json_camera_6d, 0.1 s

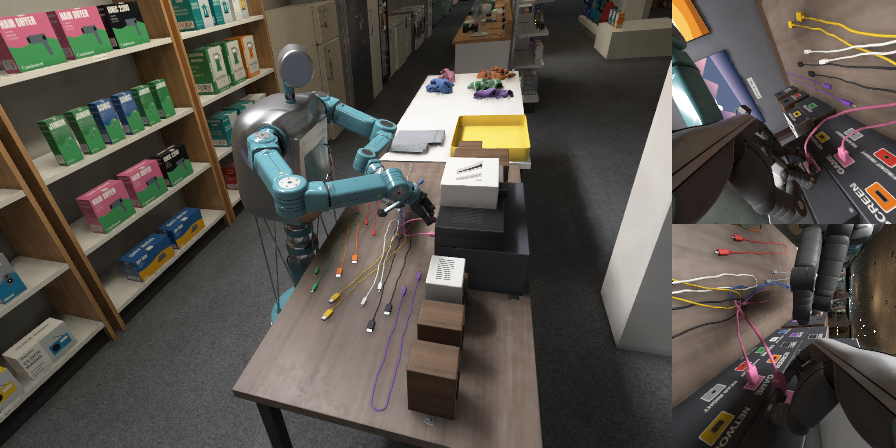R 302 -12 1209, 65 72 22, 26 -49 83, 6, tips 21 31 107, 18 60 108, 6 45 62. L 228 -74 1246, 90 40 -19, 39 -53 76, 33, tips 15 -14 109, 15 -79 110, 6 -44 74. Base. Camera 830, -12 -84 -52
{"right": {"position": [0.302, -0.012, 1.209], "rotation": [-0.712, 0.488, 0.505, 0.256, -0.489, 0.834], "gripper": 0.006, "thumb": [0.021, 0.031, 0.107], "index": [0.018, 0.060, 0.108], "middle": [0.006, 0.045, 0.062]}, "left": {"position": [0.228, -0.074, 1.246], "rotation": [-0.200, 0.753, 0.627, 0.392, -0.525, 0.755], "gripper": 0.033, "thumb": [0.015, -0.014, 0.109], "index": [0.015, -0.079, 0.110], "middle": [0.006, -0.044, 0.074]}, "base": [0.000, 0.000, 0.000]}

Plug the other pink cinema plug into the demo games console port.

{"right": {"position": [0.305, -0.012, 1.208], "rotation": [-0.708, 0.490, 0.508, 0.259, -0.489, 0.833], "gripper": 0.000, "thumb": [0.021, 0.058, 0.089], "index": [0.024, 0.035, 0.087], "middle": [0.006, 0.045, 0.062]}, "left": {"position": [0.232, -0.061, 1.234], "rotation": [-0.201, 0.753, 0.627, 0.392, -0.525, 0.756], "gripper": 0.026, "thumb": [0.016, -0.019, 0.107], "index": [0.016, -0.075, 0.108], "middle": [0.007, -0.043, 0.073]}, "base": [0.000, 0.000, 0.000]}
